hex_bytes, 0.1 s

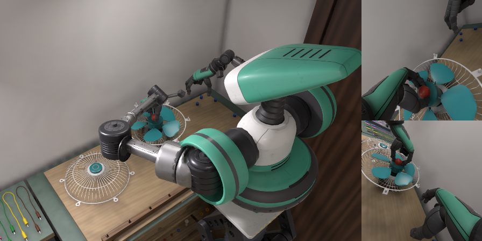R 119 926 1236, -1 100 -1, -98 -1 19, 76, tips 15 1 124, 24 92 125, 6 92 125, -10 40 66, -21 39 60. L -78 958 1094, 0 100 -1, 33 -1 -95, 24, tips 16 -26 124, 23 -66 126, 6 -64 125, -10 -40 62, -21 -40 56. Base. Camera 1159, 2 67 75, 100 -4 0

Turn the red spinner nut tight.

80080080080080080033180080080080080080080080080080080080080080080080B7FE7FF8177F39E6E738008008008008008008008008008028027DF7F88017ED800800800
